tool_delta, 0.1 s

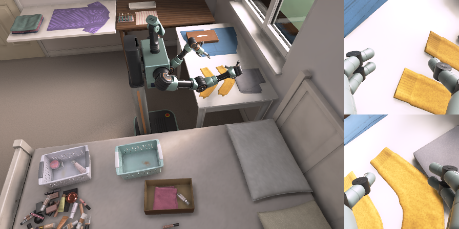R 517 1265 1457, 6 63 77, 92 27 -29, 79, tips 0 -49 145, 12 48 146, -12 48 147. L 304 1265 1643, 58 78 24, 66 -28 -70, 80, tips 0 49 145, 12 -48 146, -12 -48 147. Base. Camera 2131, 0 80 61, 100 0 0

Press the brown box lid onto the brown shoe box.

R500500500500500500501t500501500i500500500m500500500 L500500500500500500501t500500500i500500500m500500500 B539511568
